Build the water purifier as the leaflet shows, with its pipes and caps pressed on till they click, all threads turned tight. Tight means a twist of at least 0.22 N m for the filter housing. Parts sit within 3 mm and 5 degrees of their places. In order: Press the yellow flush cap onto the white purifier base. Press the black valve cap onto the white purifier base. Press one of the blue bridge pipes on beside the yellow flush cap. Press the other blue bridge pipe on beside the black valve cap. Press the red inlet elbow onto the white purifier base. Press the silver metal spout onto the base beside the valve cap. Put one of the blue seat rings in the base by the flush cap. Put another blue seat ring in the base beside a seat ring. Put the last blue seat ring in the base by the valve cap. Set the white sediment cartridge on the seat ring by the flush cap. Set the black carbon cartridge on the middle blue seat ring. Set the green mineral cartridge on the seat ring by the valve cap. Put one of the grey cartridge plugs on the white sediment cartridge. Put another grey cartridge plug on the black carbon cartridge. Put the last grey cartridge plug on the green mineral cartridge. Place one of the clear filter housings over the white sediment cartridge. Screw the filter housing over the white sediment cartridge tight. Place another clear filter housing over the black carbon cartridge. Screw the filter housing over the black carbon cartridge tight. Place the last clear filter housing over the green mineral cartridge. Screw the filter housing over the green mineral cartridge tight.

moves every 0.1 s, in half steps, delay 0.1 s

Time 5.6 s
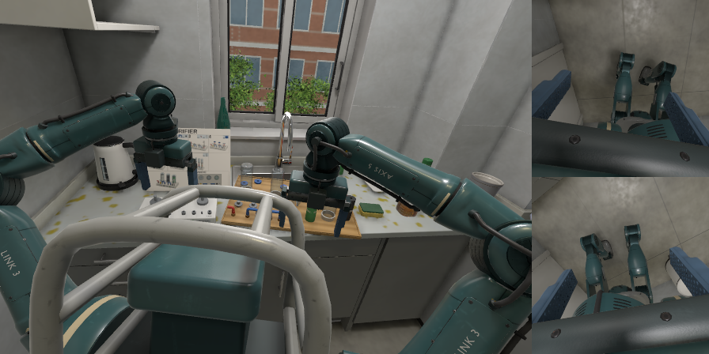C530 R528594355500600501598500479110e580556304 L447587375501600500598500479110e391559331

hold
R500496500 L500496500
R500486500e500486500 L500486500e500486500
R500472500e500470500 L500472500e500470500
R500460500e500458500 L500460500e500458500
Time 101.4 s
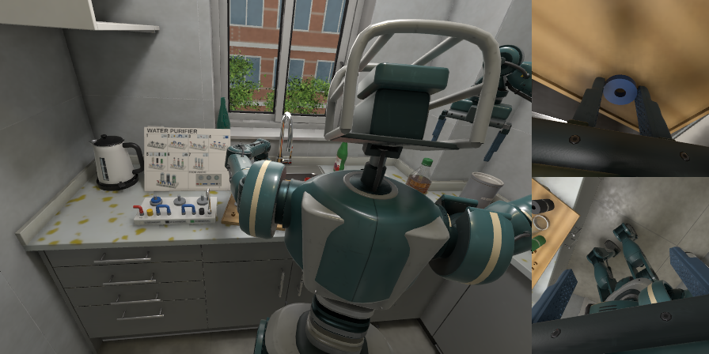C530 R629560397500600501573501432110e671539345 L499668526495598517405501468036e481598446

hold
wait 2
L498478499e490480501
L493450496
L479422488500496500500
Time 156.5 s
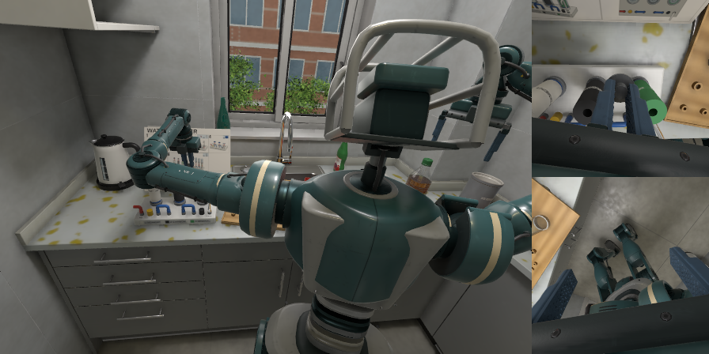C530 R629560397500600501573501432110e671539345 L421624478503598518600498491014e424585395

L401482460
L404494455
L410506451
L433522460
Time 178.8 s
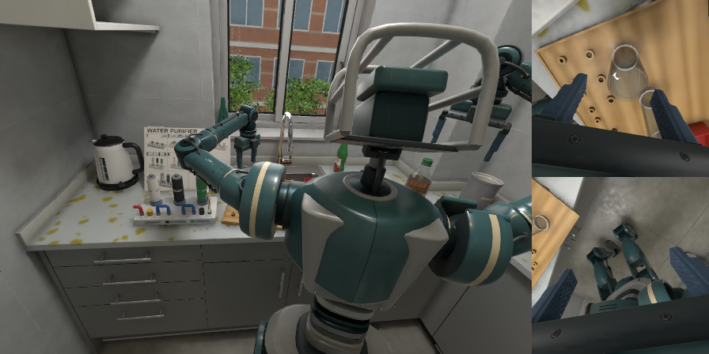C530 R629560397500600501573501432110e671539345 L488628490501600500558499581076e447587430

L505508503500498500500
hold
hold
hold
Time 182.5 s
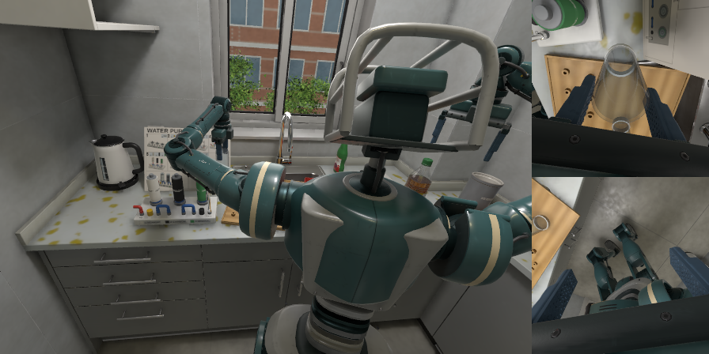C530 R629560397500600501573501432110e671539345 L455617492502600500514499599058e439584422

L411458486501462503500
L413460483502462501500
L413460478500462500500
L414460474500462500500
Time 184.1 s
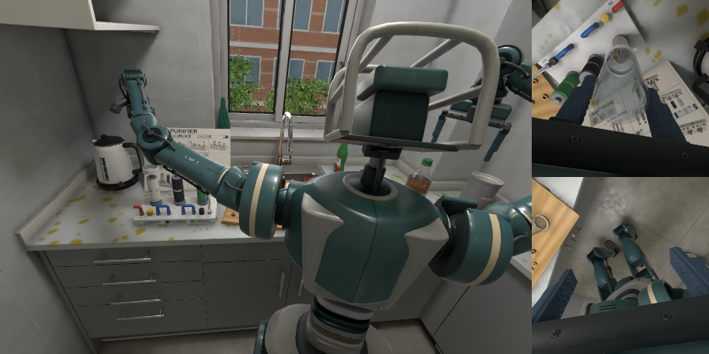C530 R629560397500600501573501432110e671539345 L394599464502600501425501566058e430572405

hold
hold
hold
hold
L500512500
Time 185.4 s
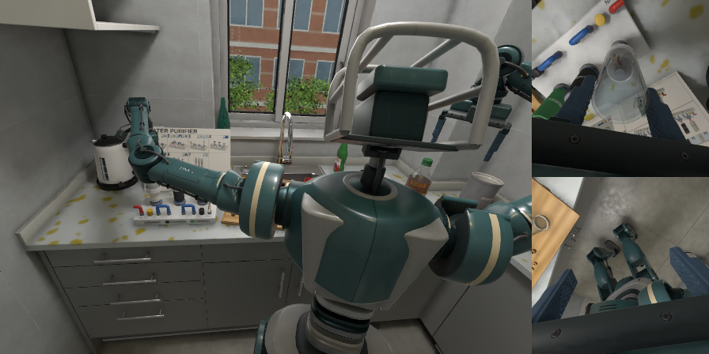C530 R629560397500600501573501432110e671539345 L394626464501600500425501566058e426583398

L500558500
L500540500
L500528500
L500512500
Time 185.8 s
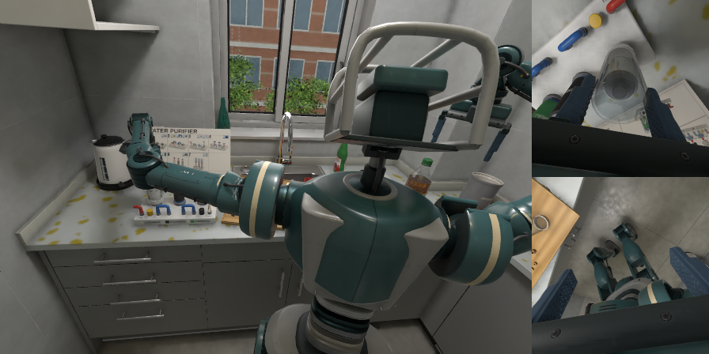C530 R629560397500600501573501432110e671539345 L394633464501600501425500566058e425585397

hold
hold
L498504499500514500500
L498504499500534500500
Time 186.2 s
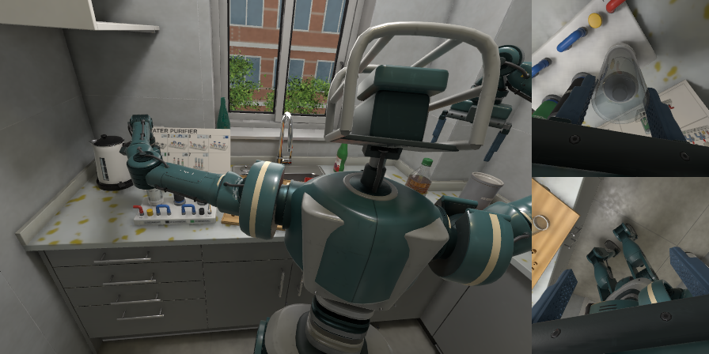C530 R629560397500600501573501432110e671539345 L394633464501600501427500569058e425585397

L500504500500566500500
L500504500500594500500
L498504499500606500500
L498504499500610500500
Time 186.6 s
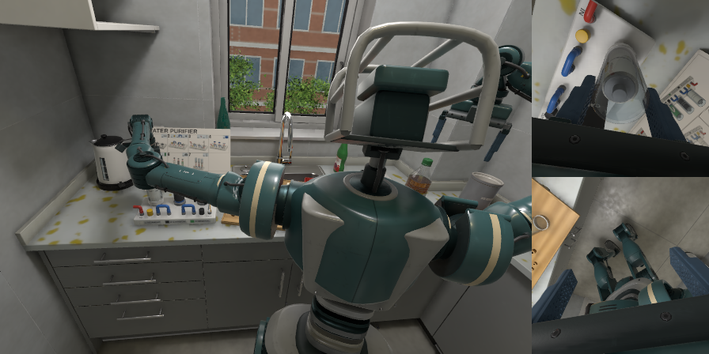C530 R629560397500600501573501432110e671539345 L394633464501600500488500599058e425585397

L500504500502612501500
L500502500502612501500
L499502502502610501500
L499502502502610501500
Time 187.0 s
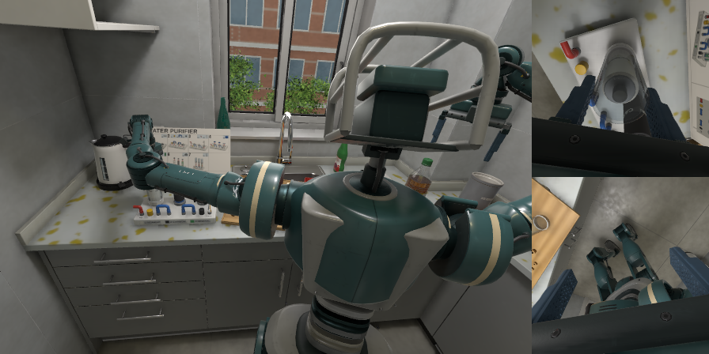C530 R629560397500600501573501432110e671539345 L394633464501600500563499578058e425586397

L499502502502612501500
L499502502502612501500
L499502502502612501500
L501502503502610501500
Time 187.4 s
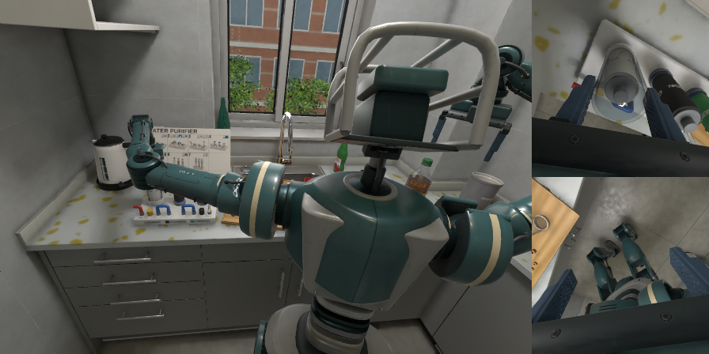C530 R629560397500600501573501432110e671539345 L394633464501600500600499509058e425586397

L501502503502610501500
L501500503502612501500
L501500503500612500500
L502500501500612500500
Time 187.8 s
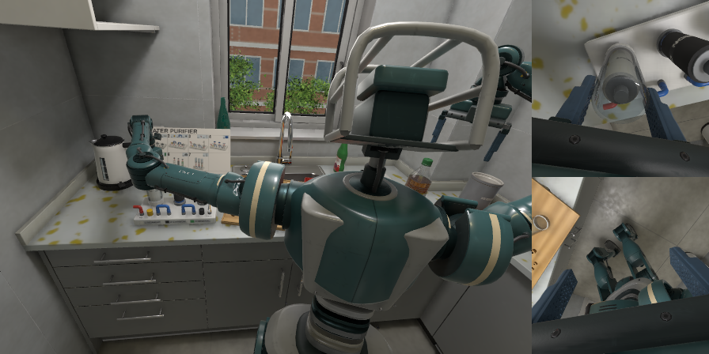C530 R629560397500600501573501432110e671539345 L393633464501600500582500443058e425586397

L502500501500612500500
L502500501500612500500
L502500501500610500500
L502500501500610500500
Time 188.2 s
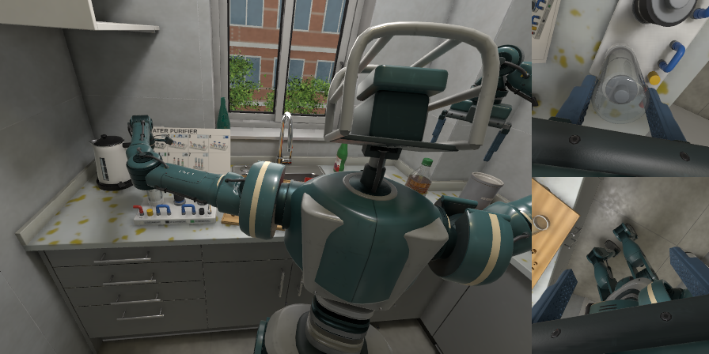C530 R629560397500600501573501432110e671539345 L393633464500600501507501400058e425586397

L502498501500612500500
L502498501500610500500
L503498499500594500500
L503498499500572500500
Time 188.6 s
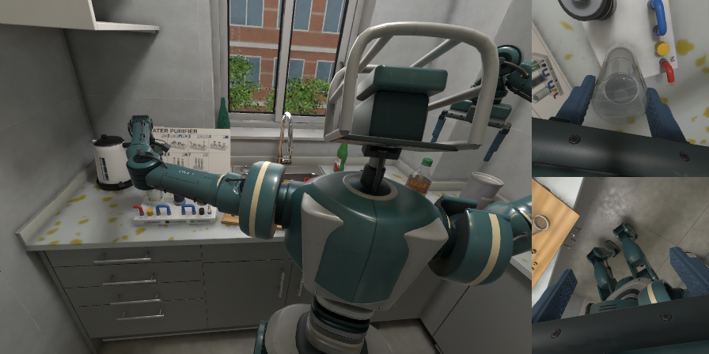C530 R629560397500600501573501432110e671539345 L393633464500600501444501417058e425586397

L503498499500542500500
hold
hold
hold
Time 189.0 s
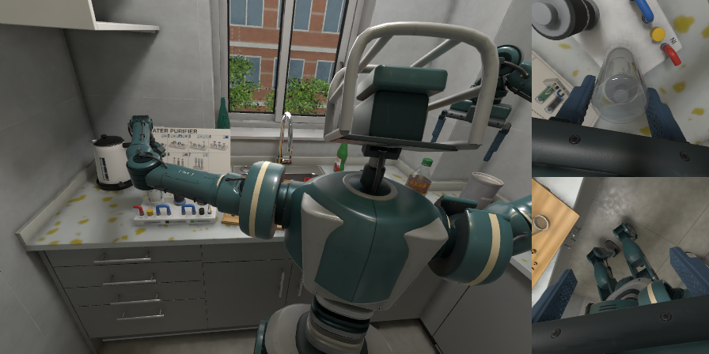C530 R629560397500600501573501432110e671539345 L393633464500600501429501429058e425586396

L503498499500500500514
hold
hold
L498500499500498500500
L498500499500484500500
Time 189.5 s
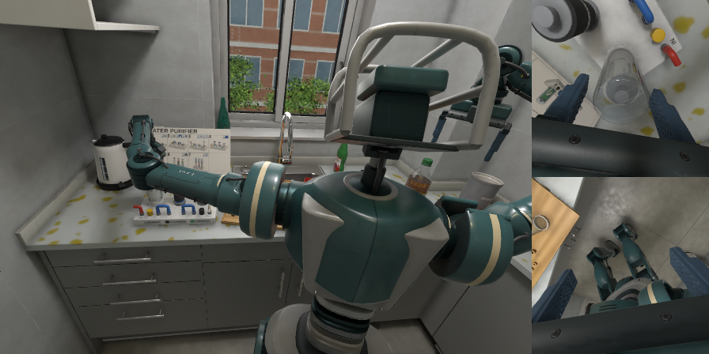C530 R629560397500600501573501432110e671539345 L394633464501600501429501429072e425586396

L500500500500460500500
L500500500500434500500
L500500500500412500500
L500500500500398500500
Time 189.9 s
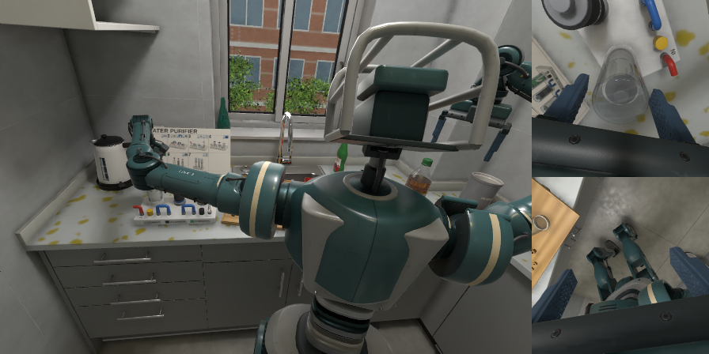C530 R629560397500600501573501432110e671539345 L394633464500600501458501409072e425586396

L500500500500394500500
L500500500500394500500
L500500500500394500500
L500500500500394500500
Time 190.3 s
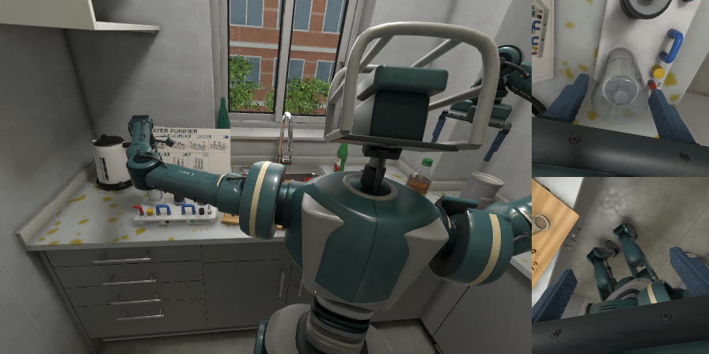C530 R629560397500600501573501432110e671539345 L393633464500600501533501406072e425586396

L500500500500394500500
L500500500501394498500
L500500500501392498500
L500500500500392500500
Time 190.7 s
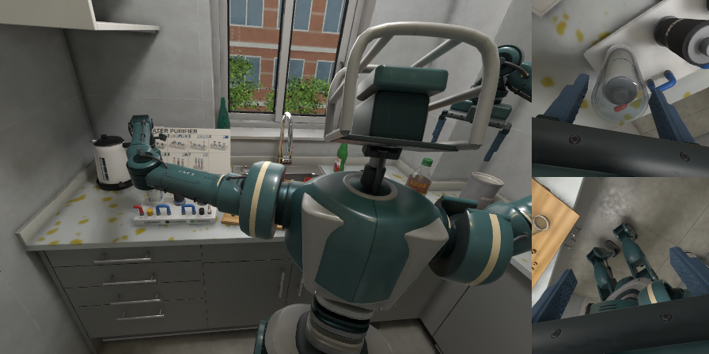C530 R629560397500600501573501432110e671539345 L393633464501600501594500465072e425586396

L500500500500394500500
L500500500500394500500
L500500500500394500500
L500500500500394500500
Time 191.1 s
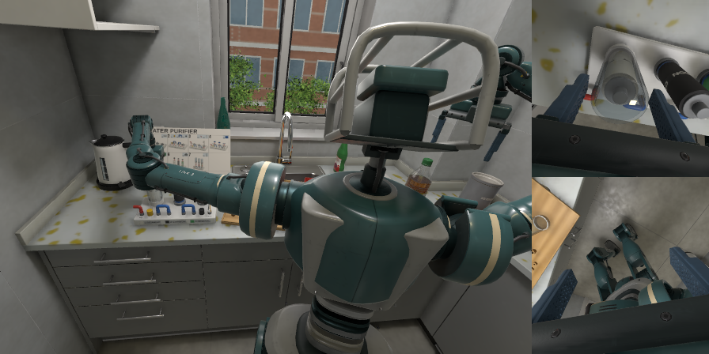C530 R629560397500600501573501432110e671539345 L393633464500600501595500531072e425586396

L500500500500394500500
L500500500501394498500
L500500500501394498500
L500500500500402500500
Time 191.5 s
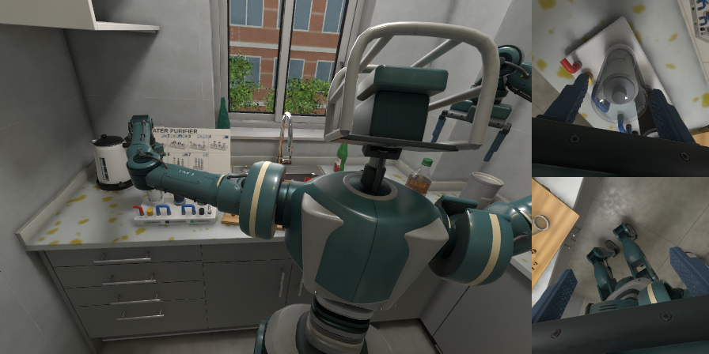C530 R629560397500600501573501432110e671539345 L393633464501600501546499589072e425586396

L500500500500420500500
L500500500500446500500
L500500500500474500500
hold
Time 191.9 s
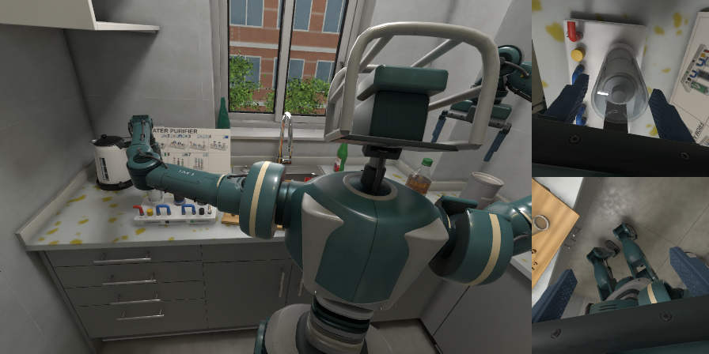C530 R629560397500600501573501432110e671539345 L393633464500600501497499600072e425586397

hold
L500500500500502500475
hold
hold
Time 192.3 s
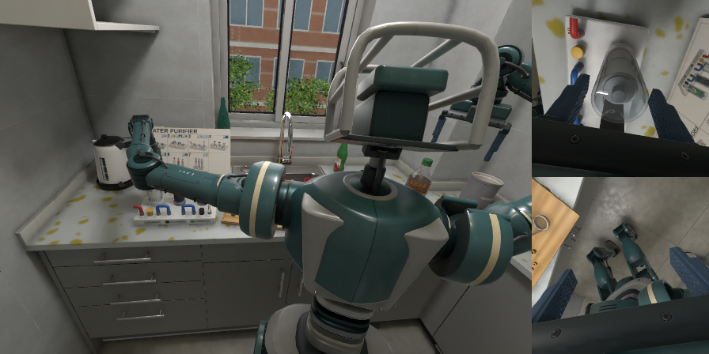C530 R629560397500600501573501432110e671539345 L393633464500600501496499600058e425586397

hold
hold
hold
L500502500500508500500
L500504500500522500500
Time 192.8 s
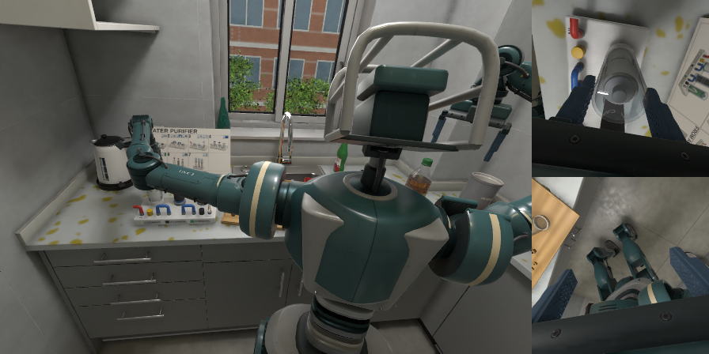C530 R629560397500600501573501432110e671539345 L393633464500600501498499600058e425586397

L500506500500548500500
L500506500500580500500
L500506500500602500500
L500506500500610500500
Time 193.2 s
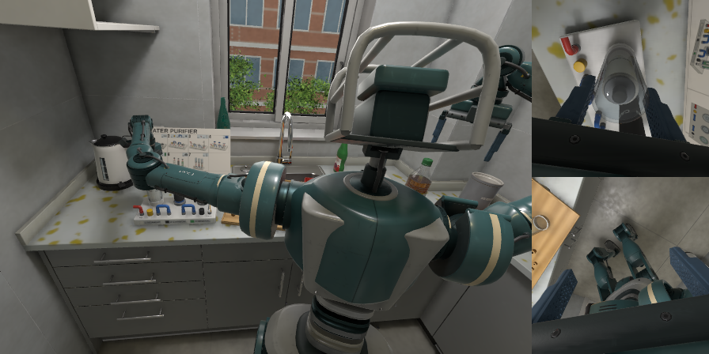C530 R629560397500600501573501432110e671539345 L393633464500600501547499588058e425586397

L500506500500610500500
L499506502500610500500
L499504502500610500500
L499504502500612500500
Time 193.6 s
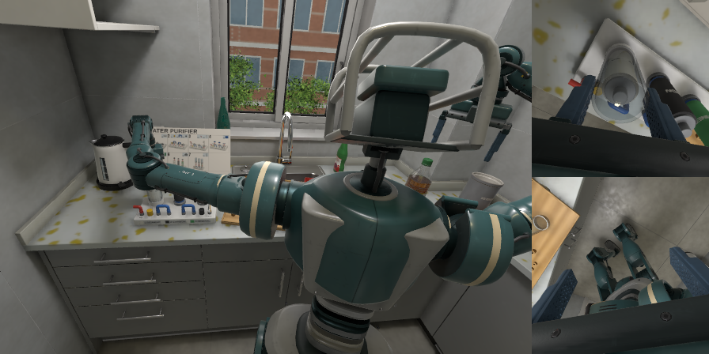C530 R629560397500600501573501432110e671539345 L393633464500600501596499528058e425586397

L502504501500612500500
L502504501500612500500
L502504501500612500500
L502504501500612500500
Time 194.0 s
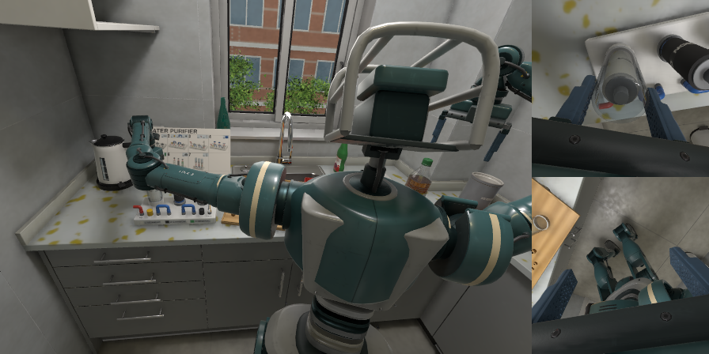C530 R629560397500600501573501432110e671539345 L393633464500600501582500442058e425586396

L502504501500610500500
L502504501500612500500
L502502501500612500500
L502502501500610500500
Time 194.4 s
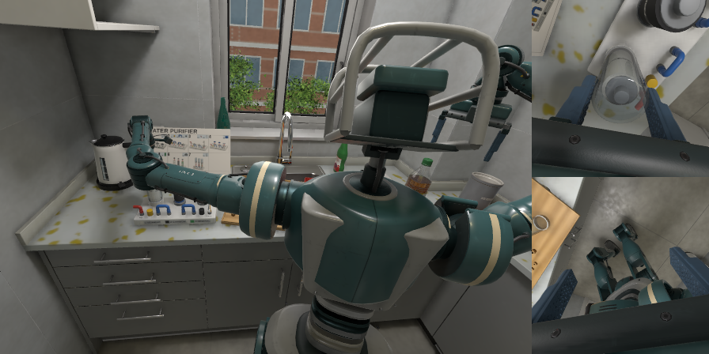C530 R629560397500600501573501432110e671539345 L393633464500600501525500403058e425586397

L502502501500612500500
L502502501500610500500
L502502501500602500500
L502502501500586500500
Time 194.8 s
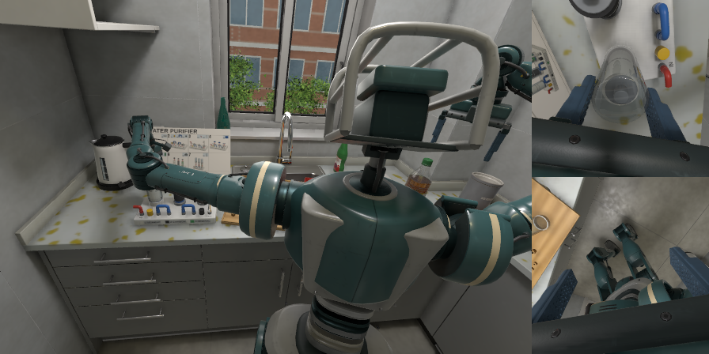C530 R629560397500600501573501432110e671539345 L393633464500600501450501413058e425586397

L503502499500558500500
hold
L503502499500506500500
hold
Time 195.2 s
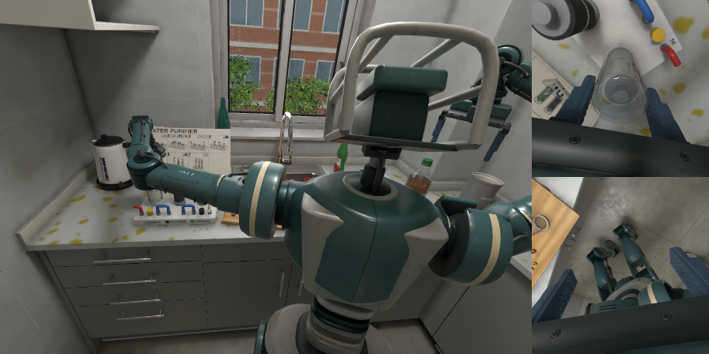C530 R629560397500600501573501432110e671539345 L393633464500600501430501429058e425586397

hold
L502502501500500500514
hold
L500500500
hold
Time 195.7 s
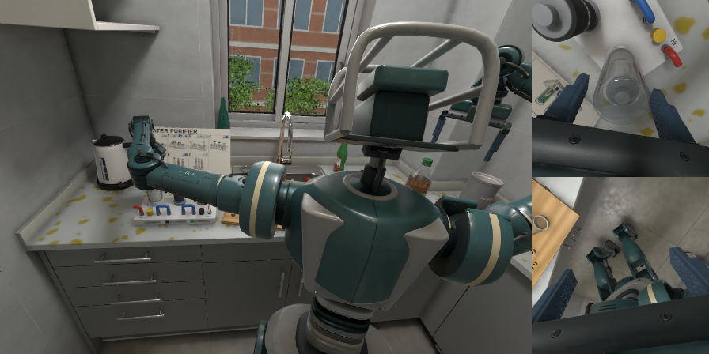C530 R629560397500600501573501432110e671539345 L393633464500600500430501429072e425586397

L498500499502486501500
L500500500502462501500
L500500500500434500500
L500500500500412500500
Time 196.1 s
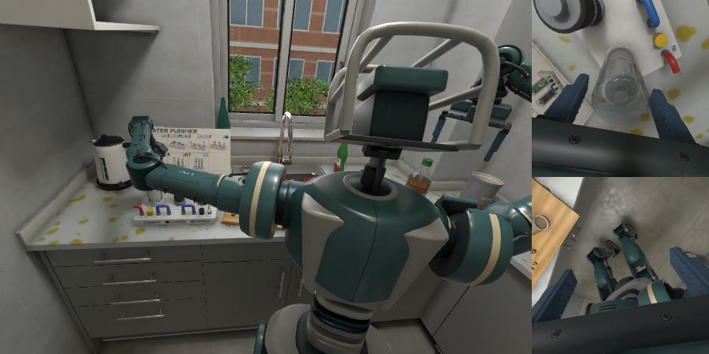C530 R629560397500600501573501432110e671539345 L393633464500600501458501409072e425586396

L500500500500398500500
L500500500501394498500
L500500500501394498500
L500500500500394500500
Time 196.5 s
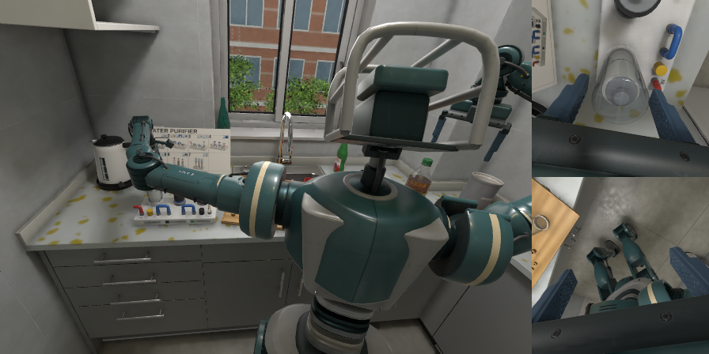C530 R629560397500600501573501432110e671539345 L393633464500600501523501403072e425586396

L500500500500394500500
L500500500500392500500
L500500500500392500500
L500500500500394500500
